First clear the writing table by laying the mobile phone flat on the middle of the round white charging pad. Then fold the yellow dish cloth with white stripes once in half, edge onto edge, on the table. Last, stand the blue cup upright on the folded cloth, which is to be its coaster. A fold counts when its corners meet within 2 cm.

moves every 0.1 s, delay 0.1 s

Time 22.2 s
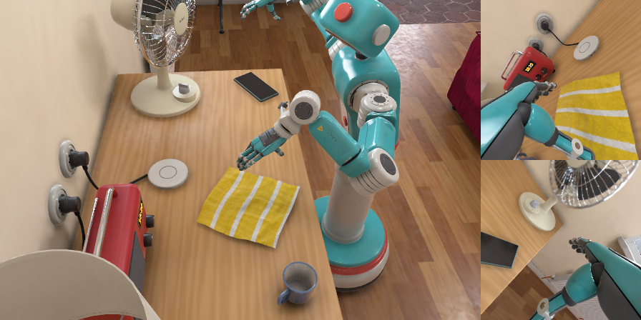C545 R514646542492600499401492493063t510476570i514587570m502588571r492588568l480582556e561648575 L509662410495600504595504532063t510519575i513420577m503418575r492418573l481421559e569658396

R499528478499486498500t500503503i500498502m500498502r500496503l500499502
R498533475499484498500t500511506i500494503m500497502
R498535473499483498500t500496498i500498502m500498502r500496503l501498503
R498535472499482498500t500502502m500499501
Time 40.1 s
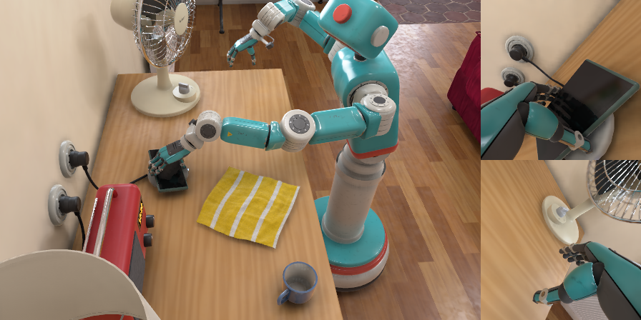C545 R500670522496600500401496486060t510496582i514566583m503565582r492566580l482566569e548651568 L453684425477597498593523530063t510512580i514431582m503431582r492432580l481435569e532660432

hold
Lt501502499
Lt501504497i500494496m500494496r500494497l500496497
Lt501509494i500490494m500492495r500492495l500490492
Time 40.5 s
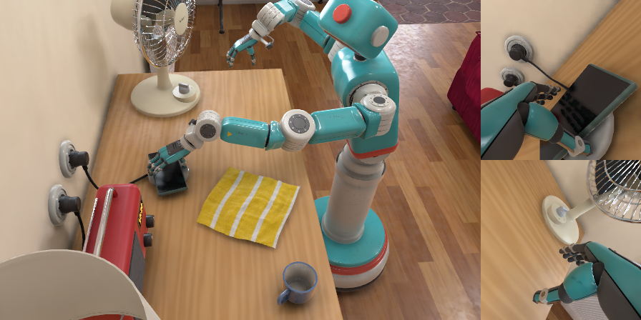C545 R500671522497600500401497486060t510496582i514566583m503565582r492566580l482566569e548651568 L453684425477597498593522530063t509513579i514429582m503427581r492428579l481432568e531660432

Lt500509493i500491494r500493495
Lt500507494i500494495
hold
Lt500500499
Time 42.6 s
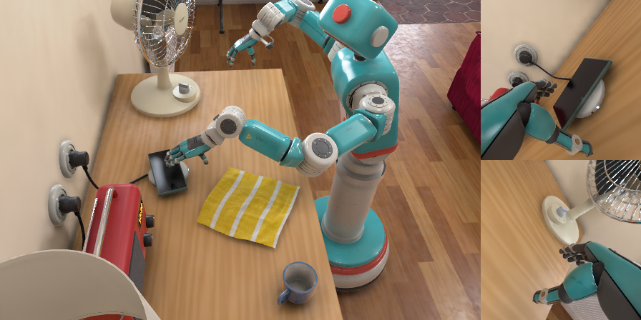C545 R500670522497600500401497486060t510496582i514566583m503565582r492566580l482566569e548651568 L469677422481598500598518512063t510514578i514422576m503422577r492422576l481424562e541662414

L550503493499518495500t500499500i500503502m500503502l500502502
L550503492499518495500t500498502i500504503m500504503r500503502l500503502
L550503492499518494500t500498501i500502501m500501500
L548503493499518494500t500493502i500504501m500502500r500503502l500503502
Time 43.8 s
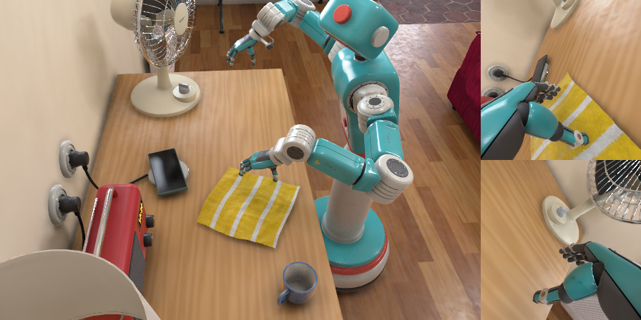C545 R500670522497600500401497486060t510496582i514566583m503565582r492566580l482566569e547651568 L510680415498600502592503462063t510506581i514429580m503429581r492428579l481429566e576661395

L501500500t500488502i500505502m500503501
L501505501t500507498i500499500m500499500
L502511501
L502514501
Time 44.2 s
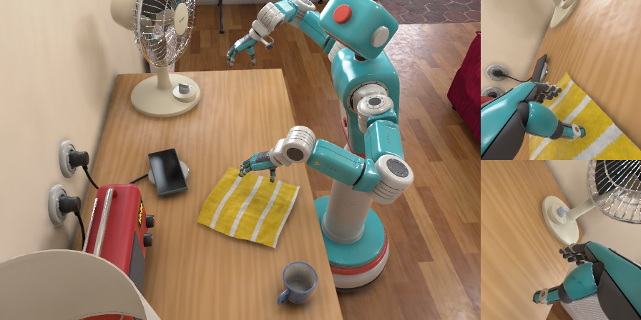C545 R500670522497600500401497486060t510496582i514566583m503565582r492566580l482566569e547651568 L510681415498600502592503462062t510502582i514430582m503430582r492428579l481429566e577661395

L501515501
L501514501
L501511501
L500506505499499500500
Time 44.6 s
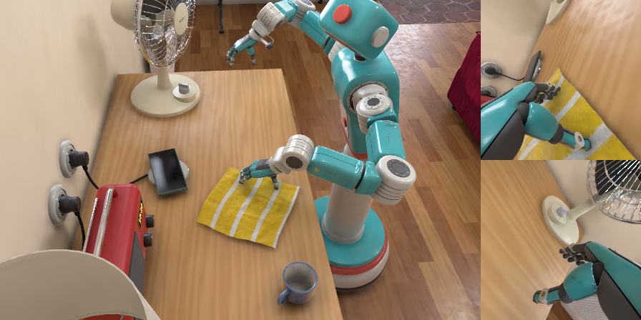C545 R500670522497600500401497486060t510496582i514566583m503565582r492566580l482566569e547651568 L510687415498600502592503462063t510510580i514428581m503428582r492428579l481429566e578662394

L499501510499497500500
L498500517500494500500t502499501
L496501523500492500500
L496500528500490500500t502498501
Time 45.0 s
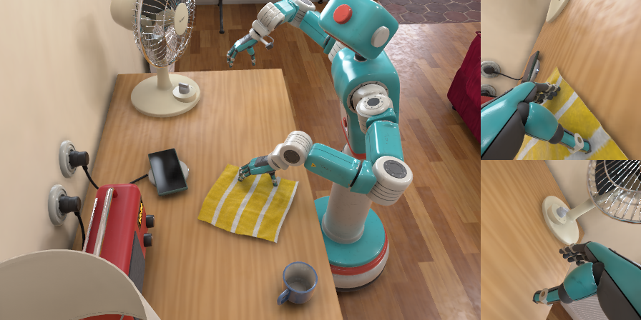C545 R500670522497600500401497486060t510496582i514566583m503565582r492566580l482566569e547651568 L510688419498600501594502466063t508511580i514428581m502429582r492428579l481429566e577662394

L495500531501489500500t503497501
L495500532501488501500
L495500532500488501500t503497501m501499500e472504509
L495500532500490500500t503497501
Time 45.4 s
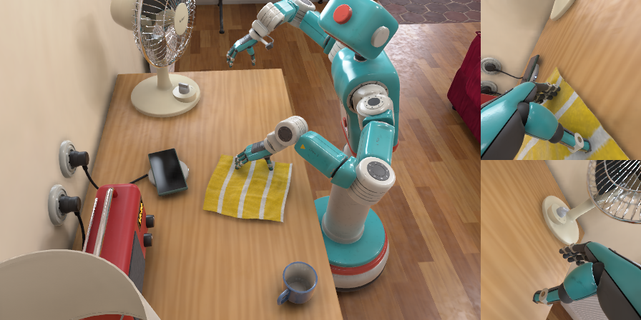C545 R500671522497600500401497486060t510496582i514566583m503565582r492566580l482566569e547651568 L507688432498600501598502482063t509511580i514428581m502428582r492428579l481429566e569665396

L495500533500492500500
L495500532500492500500t503497501
L495500531500492501500
L495500530500493501500
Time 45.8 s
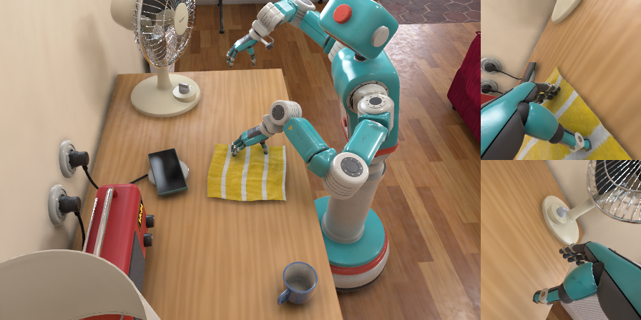C545 R500671522497600500401497486060t510496582i514566583m503565582r492566580l482566569e547651568 L505688444498600500600502493063t510510580i514428581m503428582r492428579l481429566e556666401

L496500527500493500500
L497500520500495500500
L499500514500497501500
L500500507500498501500t502498501m499501500
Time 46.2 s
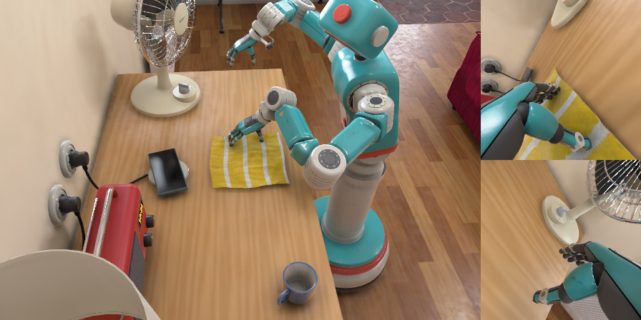C545 R500671522497600500401497486060t510496582i514566583m503565582r492566580l482566569e548651568 L503688455498600500600502502063t510509580i514428581m503428582r492428579l481429566e546667409

hold
hold
R501501491t500501500i500499500l500499500 L501495500
R501502480t500502500i500498500m500499500r500498501l500498501e488492488 L501489500
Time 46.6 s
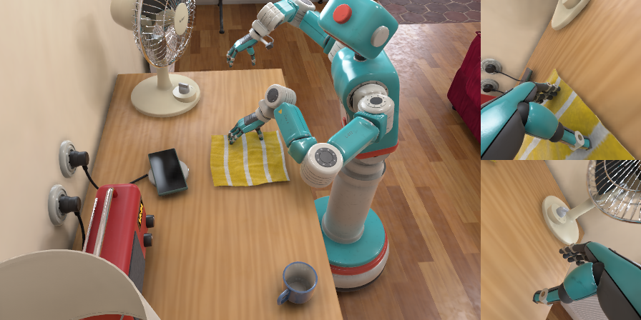C545 R500671521497600500401497486060t510496582i514566583m503565582r492566580l482566569e548651568 L502688456498600500600502504063t510509581i514428581m502428582r492428579l481429566e545667411

R501503467500499499500t500508501i500497500m500497500 L501481497t499500500
R502503457t500504500i500497500m500496500r500496500l500501499 L502476492t498497501i500505502m500504501r500505501l500504503
R502505450500499499500t500506500m500498500l500498501 L503479479500500499500t498496501i500503501m500501500
R502505447t500501500i500497500m500496500r500497500 L503486467500501499500t499498501i500504501m500503501
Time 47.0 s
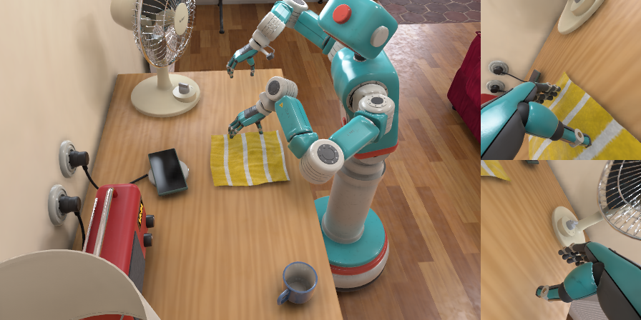C545 R500672507498600500401498485051t510502582i514562583m503562582r492563580l482565569e541647560 L503680454498600500600502504063t511507582i514430582m502430582r492430580l481431567e545664410

R502505445500499499500t500505500m500498500r500498500l500496502 L504493459500501499500t500498500i500505500m500506500r500505500l500503501
R502505445t500501500i500496500m500496500r500496500l500498501 L504496457500501499500t500493500i500507501m500507501r500505500l501503502
R501505445500499499500t500505500i500499500m500499500l500496501 L504498458500501499500t500496500i500506500m500506500r500505500l501505502
R501505447500499499500t500510499i500496500m500497500r500496500l500496501 L504498460500501499500t500491499i500506500m500506500r500505500
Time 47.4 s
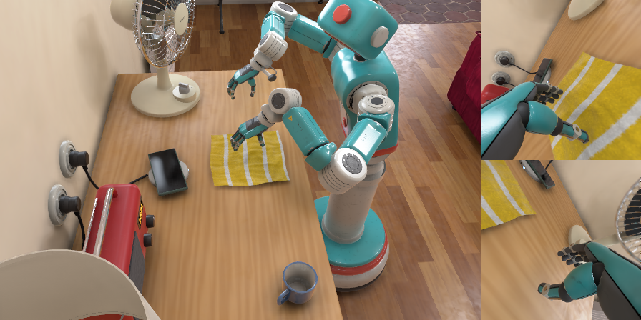C545 R500674484499600501401499484044t510505582i514559583m503559582r492559580l482562571e530644542 L504678437499600500600501502055t510501583i514437583m502436583r492437580l482435569e555663402

R501505450500498499500t500502500i500499500m500499500 L504498464t500498499m500505500r500505500l500505502
R502505454t500506500i500495500m500497500r500498500l500498500 L503498470t500496500i500505500m500505500r500505500l500506502
R502504464t499496500i500498500m500497500 L502498478500501499500t500497500i500502500m500501500r500504500l500505501
R501502475l500499500 L502498486t500491500i500505500m500502500
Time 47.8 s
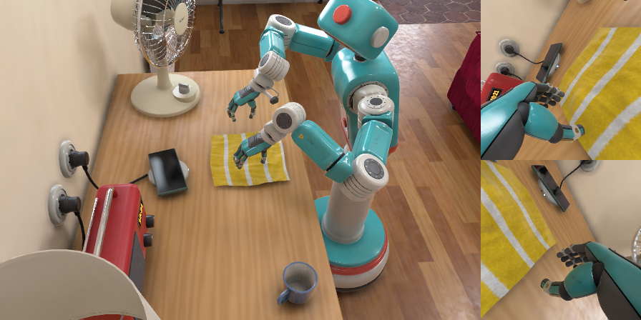C545 R501677463500600501402501482035t510511582i514555583m503557582r492556580l482557572e527644522 L505677423500600501600500502044t510497582i514443583m502442583r492442580l482442572e565663397

R501501488 L502499494t500497500i500502500
Rt500498500 Lt500492500i500505500m500504500
Lt500502500i500499500m500502500
R501499501 L501499501
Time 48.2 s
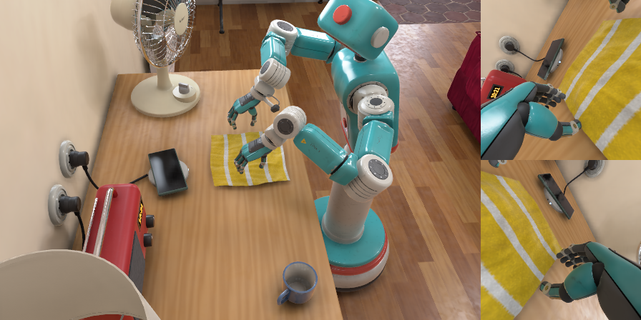C545 R501677458500600501402501482038t510507582i514555583m503555582r492556580l482557572e528645515 L505677420501600501600499501036t510491582i514447583m502444583r492444580l482444572e567662397

hold
hold
hold
hold
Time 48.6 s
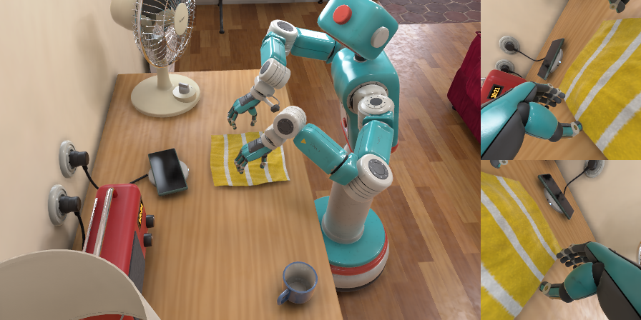C545 R501677458500600501402500482038t510507582i514555583m503555582r492556580l482557572e528645514 L505677420501600501600499501038t510493582i514445583m502445583r492444580l482444572e567662397

R501499503 L501499503
hold
hold
hold
R502507501500501500500 L500506500500501500500
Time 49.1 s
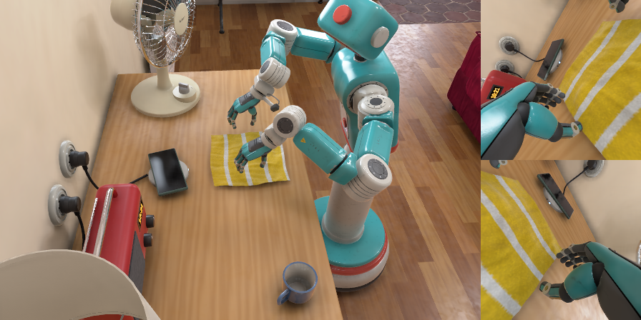C545 R500677459500600501402500482038t510507582i514555583m503555582r492556580l482557572e528645515 L505677420501600501600499501038t510493582i514445583m502445583r492444580l482444572e566662397

R503514501500502500500 L499514500500502500500
R503519500500503500500 L498519499500503500500
R503520500500503500500 L499520499500503500500
R503518501 L500518499
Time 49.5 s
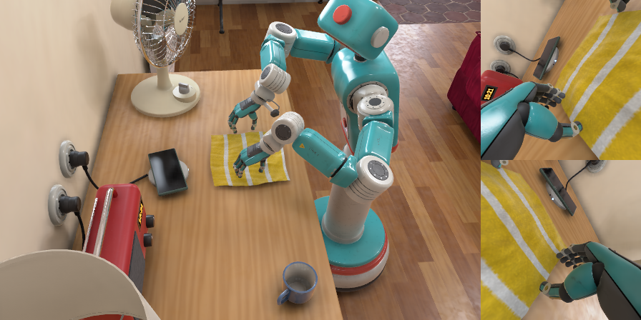C545 R501682458501600501401501484038t510507582i514555583m503555582r492556580l482557572e527647515 L504682420501600501600499498038t510493582i514445583m502445583r492444580l482444572e567664397

R502515502 L501514501
R501508501 L501508501
hold
hold
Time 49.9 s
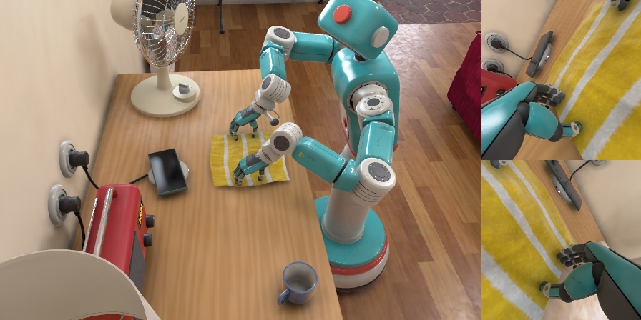C545 R501688458500600501401500486038t510507582i514555583m503555582r492556580l482557572e527650514 L504688420501600501600499497038t510493582i514445583m502445582r492444580l482444572e569665396

R501502501500500499500t500504500i500496500m500496501r500496500l500496500 L501501501500501500500t500496500i500504500m501504501r500504500l500503500
Rt501506500i500497500m500499500r500494500l500494500 Lt500494499i500503500m501501500r500506500l500505500
Rt501512499i500494500m500497500 Lt500488499i500506500m500503500r500506500l500505500
Rt501515497i500492499m500496500r500496500l500497500 L501501501t501485497i500508499m500504500r500505500l500504500
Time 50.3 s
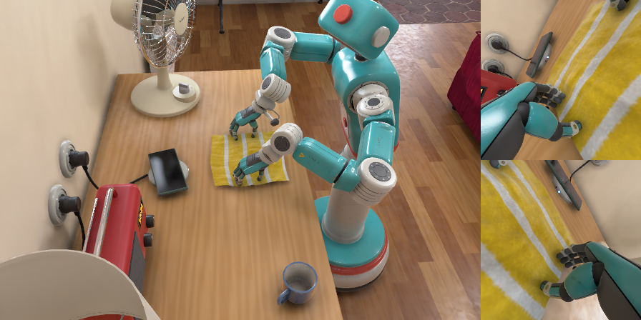C545 R501688458500600500401500486035t510509582i513554583m503554582r492553580l482553572e527650514 L504688420501600501600500496034t510491582i513447583m503446582r492447580l482447572e569665396

Rt501514497i500491499m500495500r500497500l500497500 Lt501487498i500509499m500505500r500504500l500503500
Rt501510498i500491499m500495500r500496500l500496500 Lt501490498i500509499m500505500r500504500l500504500
Rt500506499i500492499m500495500r500495500l500496500 Li500507499m500505500r500504500l500505500
Rt500504499i500493499m500495500r500495500l500496500 Lt500495499i500506499m500505500r500505500l500505500
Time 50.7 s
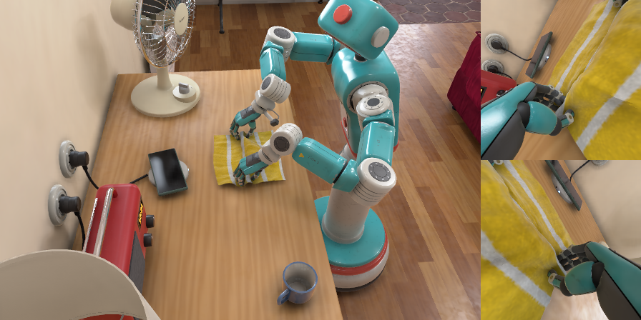C545 R501688458500600500401500486014t511524579i513547582m503549582r492548580l482549572e527650514 L504688420501600501600499496013t511476580i514454582m503451582r492453580l482451572e569665396

Rt500504499i500494499m500496500r500496500l500496500 Lt500496499i500505499m500504500l500504500
Ri500495499m500497500r500496500l500496500 Lt500496499i500504499m500504500r500504500l500504500
Rt500503499m500498500l500497500 Li500504499r500503500
Ri500497500m500498501r500497500l500497500 Lt500497499m500502500r500503500l500503500
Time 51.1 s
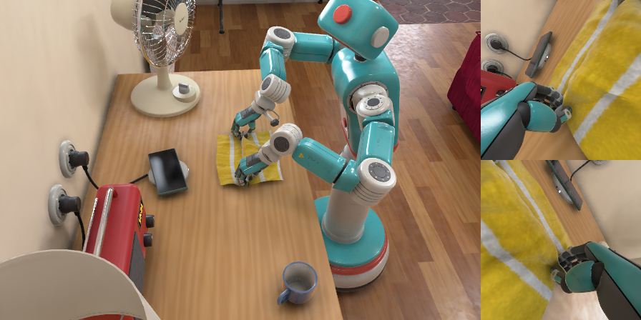C545 R501688458500600501401500486003t511529578i513541581m503543581r492542580l482544572e527650514 L504688420501600501600499496003t511471579i514460581m503457581r492458580l482457572e569665396

Rt500503500i500497500 Li500504500
Ri500496500l500498500 Lt500496499m500502501r500502500l500502500
Rt500504499i500496499m500498500r500498500l500498500 Li500504499m500502500
Rt500505498i500495499r500498500l500498500 Lt500496499i500505499m500503500r500502500l500502500
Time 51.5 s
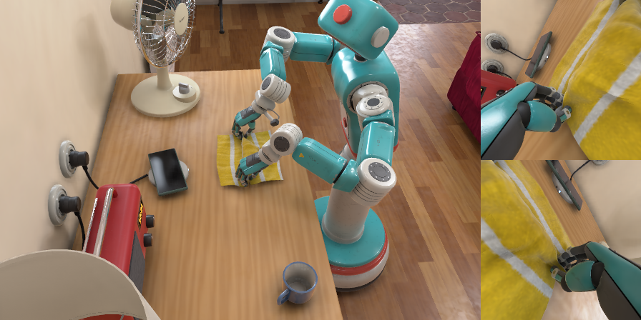C545 R501688458500600501401500486001t511530579i513540582m503541581r492540580l482541572e527650514 L504688420501600501600499496002t511471579i514460582m503458581r492461580l482460572e569665396

Ri500494499m500497500r500497500l500498500 Lt500495498
Lr500502500
Rl500499500 Lt500496499r500501500
Rt500506497i500494498m500497499l500498500 Lt499502501i500501500m500499500r499497500l500497500
Rr500499500 Lt498509502i500497500m500497500r500494500l500494500
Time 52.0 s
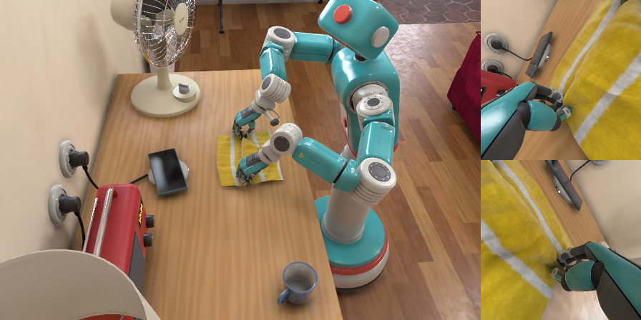C545 R501688458500600500401500486000t511529579i514539582m503540582r492537580l482538572e527650514 L504688420501600501600499496000t512470579i514461582m503460582r492463580l482462572e569665396

Ri500494498 Lt498511503i500495501m500497501r500493500l500494500
Lt499510502m500497501l500495500
Li500494501
Lt500514500i500486500m500488501r500492500l500491500
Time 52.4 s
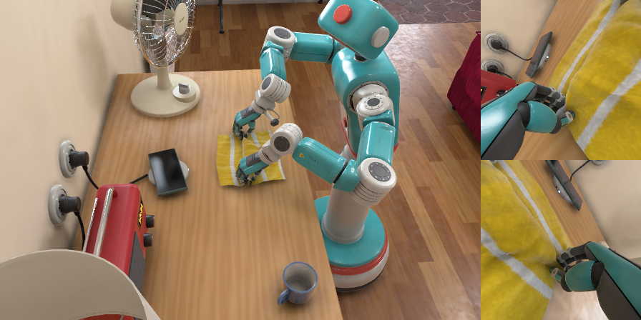C545 R501688458500600500401500486000t511529579i514539582m503539582r492536580l482536572e527650514 L504688420501600501600499496009t510477581i514460582m503458582r492457580l482456572e569665396

Lt500515500i500485500m500487501r500492500
Lt500515500i500486500m500487501
Lt499510499m500491500
Lt499509499i500491499m500489500r500496500l500496500
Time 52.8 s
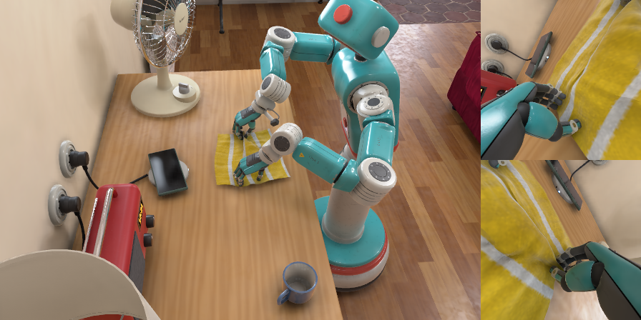C545 R501688458500600500401500486000t511529579i514539582m503539582r492536580l482536572e527650514 L504688420501600501600499496035t510492582i514446582m503448582r492449580l482447572e569665396

Lt500504499
Lt500498501i500498500m500495501r500501500l500501500
Lt501490501i500508501m500503501r500504500l500504500
L501498501t501484500i500512501m500506501
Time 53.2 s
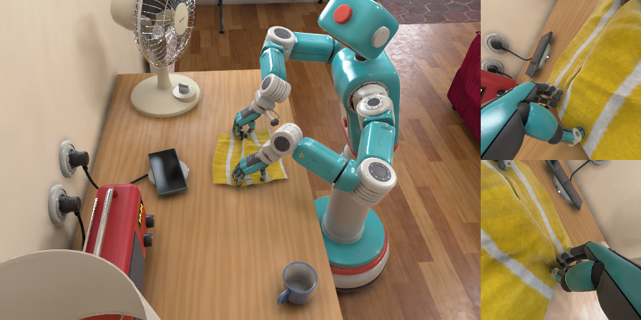C545 R501688458500600500401500486000t511529579i514539582m503539582r492536580l482536572e527650514 L504688420501600501600499496049t510498581i514438582m503441582r492446580l481444572e569665396

L501494501t501483498i500512500m500507500
L503493501500499501500t501487498i500509499m500506500r500502500l500502500
L504496501t499508500i500496500m500499500r500495500l500496500
L504501501500500501500
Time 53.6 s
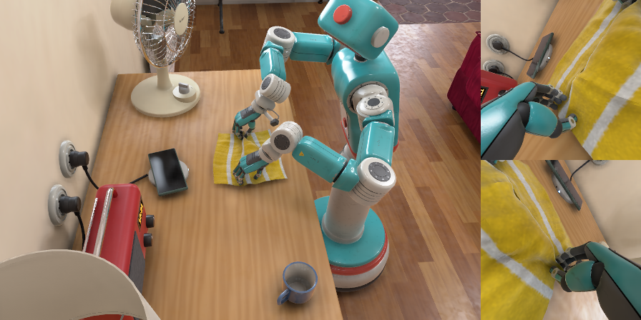C545 R501688458500600500401501486000t511529579i514539582m503539582r492536580l482536572e527650514 L504686420501600501600499496021t511481581i514452582m503448582r492450580l481448572e569664396

L502505501t499511501
L502505501
hold
L501501501
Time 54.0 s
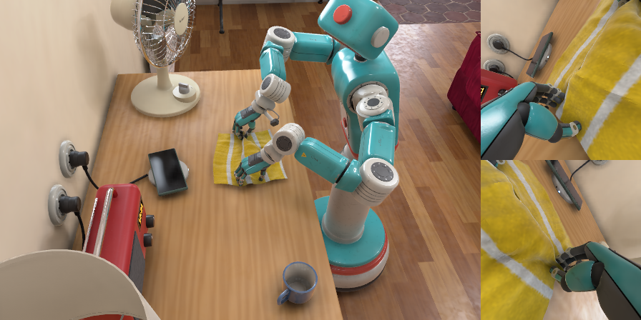C545 R501688458500600500401500486000t511529579i514539582m503539582r492536580l482536572e527650514 L505688420500600501600500496037t509492582i514445583m503446582r492445580l481444572e570664396

Lt501497500i500504500m500503500r500504500l501503500
Lt501493500i500503500m500501500r500506500l501506500
Rt500507498 Lt501488499i500506500m500502500
Lt501483497i500507499m500503500r500504500
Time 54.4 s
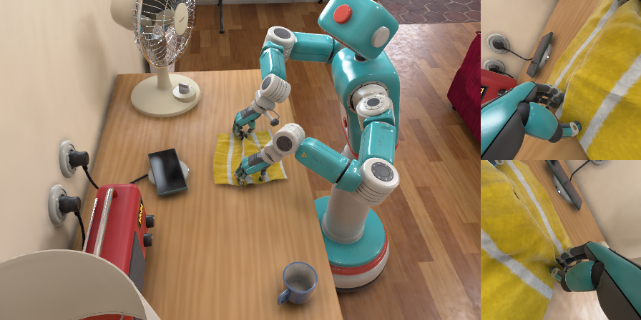C545 R501688458500600500401500486000t511529579i514539582m503539582r492536580l482536572e527650514 L505688420500600501600500496034t510491582i514447583m503447582r492448580l482447572e570664396

Li500507499m500504500r500503500l500502500
Rt500507497 Lt501490498i500507499m500505500r500504500l500504500
Ri500493498 Lt501494499i500506499m500505500r500504500l500505500
Lt500496499i500505499m500505500r500504500l500505500
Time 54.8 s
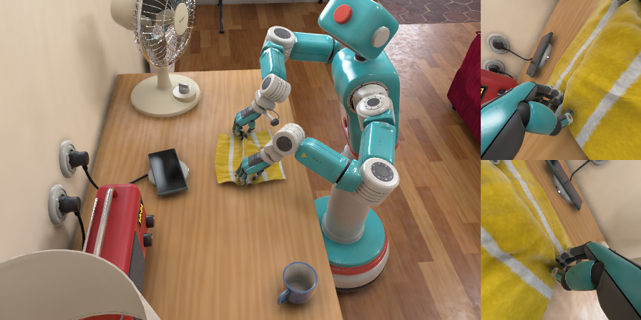C545 R501688458500600500401501486000t511529580i514539582m503539582r492536580l482536572e527650514 L505688420500600501600501496014t510476579i514453582m503450582r492452580l482450572e570665396

Lt500496499i500504499m500504500r500504500l500504500
R501502501 Li500504500m500503500r500504500l500503500
Lt500497500m500502500l500503500
Rr500499500 Li500503499m500502500r500503500
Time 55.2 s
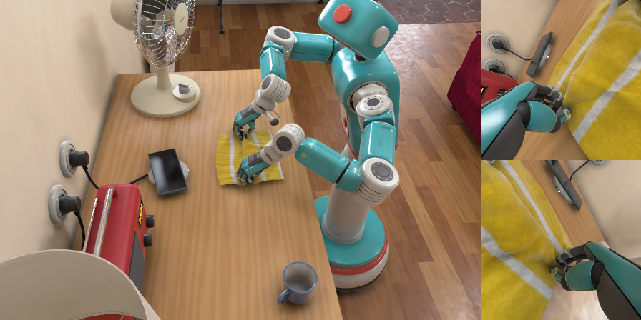C545 R501688458500600500401500486000t511529580i514539582m503539582r492536580l482536572e527650514 L505688420500600501600500496003t511471578i514459581m503456581r492458580l482457572e570665396

Lt500497499i500504499m500503500r500503500l500503500
Lt500496499
hold
Li499504499m500502500r500501500l500501500
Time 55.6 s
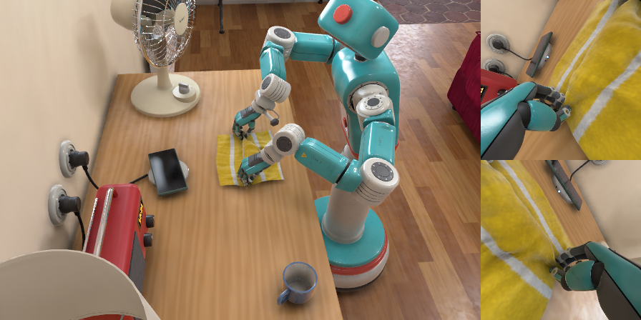C545 R501688458500600500401500486000t511529580i514539582m503539582r492535580l482536572e527650514 L505688420500600501600500496000t511470579i514460581m503459581r492461581l482460572e570665396

Lt500496498i499505499r500502500l500501500
Lm500502500
Lt500495498m500502500l500501500
Li500505499l500501500
Lm500502500r500501500l500501500
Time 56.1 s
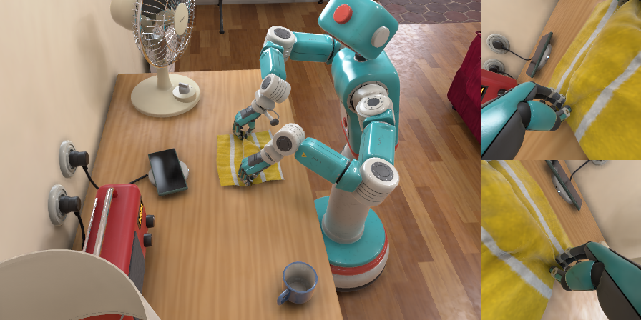C545 R501688458500600500401500486000t511529580i514539582m503539582r492535580l482536572e527650514 L505688420500600501600500496000t511470579i513461582m503460582r492463581l482461572e570665396

R501501501 L501499500i500506498l500501500
R501497501 L501495500t501494497m500503499l500501500
R501491501 L500489501r500501500
R502481501t500508497m500497499 L500480502l500501500e493493501
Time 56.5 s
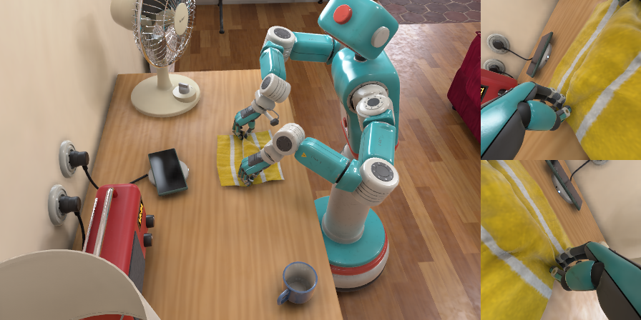C545 R501688458501600501401501486000t511529580i514539583m503539582r492535580l482536572e527650514 L505687419500600501600500496000t511470579i513461582m503461582r492464581l482463572e570664396

R504473502 L501473502e492492502
R507468502l500499500 L505468501
R509466501i499493497 L508466501
R510467501 L509466501
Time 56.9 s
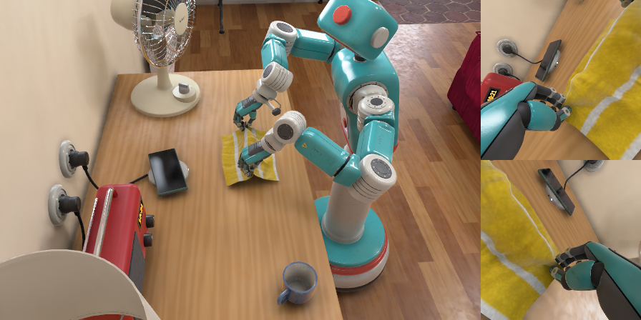C545 R502678458501600501401501486000t512529580i515539583m503539582r492535580l481536572e528645514 L505678420500600501600500496000t511470579i513461582m503461582r492465581l482463572e568662396

R510469502e508482498 L509469501
R508476502e508483498 L508476501
R506484501e507487498 L506484502
R503492501 L503492501
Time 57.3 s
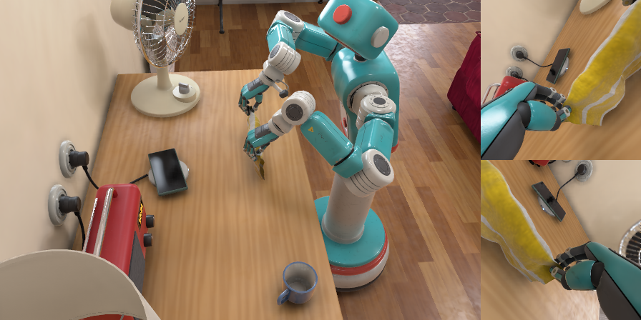C545 R506665458501600501401501486000t511530580i514539583m503539582r492535580l481535572e531637514 L508665420500600501600500496000t511470579i513461582m503461582r492465581l482464572e566658397

hold
hold
hold
hold
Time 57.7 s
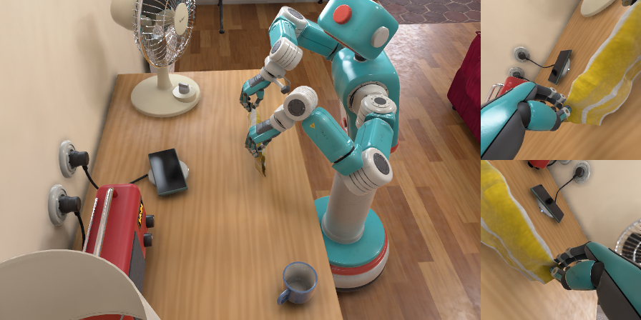C545 R506663458501600501401501486000t511530580i514539583m503539582r492535580l481535572e532635514 L509663420500600501600500496000t511470579i513461582m503461582r492465581l482464572e566658397

hold
hold
hold
hold
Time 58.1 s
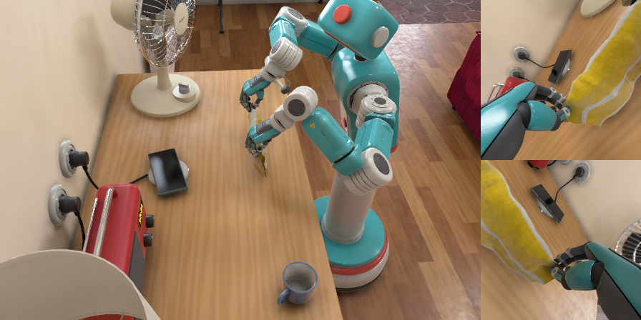C545 R506663458501600501401501486000t511530580i514539583m503539582r492535580l481535572e532635514 L509663420500600501600500496000t511470579i513461582m503461582r492465581l482464572e566658397

hold
R500503501 L500502501
R498507501 L497506501
R494512501 L494512501
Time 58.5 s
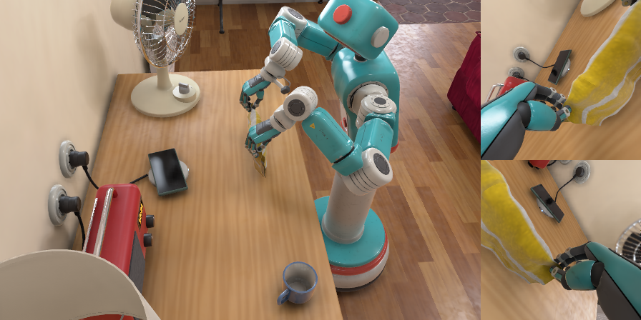C545 R506664458501600501401501486000t511530580i514539583m503539582r492535580l481535572e532635514 L509663420500600501600500496000t511470579i513461582m503461582r492465581l482464572e566658397

R491515501 L491516501
R488519501498501500500 L488519500500499499500
R485520501496502500500 L485520500501498497500
R483520501494503500500 L483520500502498495500
